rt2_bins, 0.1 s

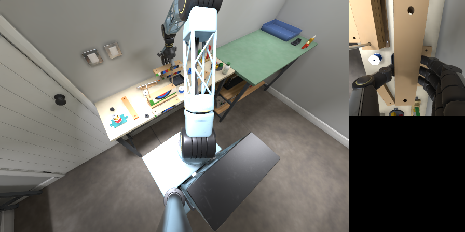R 732 -316 200, 4 -1 -100, 100 -8 4, 54, tips 0 -39 175, 30 38 178, 0 38 178, -30 38 178. Base. Camera -6 164 863, 40 -29 -87, -59 -81 0

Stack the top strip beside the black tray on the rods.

0 118 140 140 128 128 129 190 128 128 128 128 128 128 128 128 128 128 128 128 128 128 128
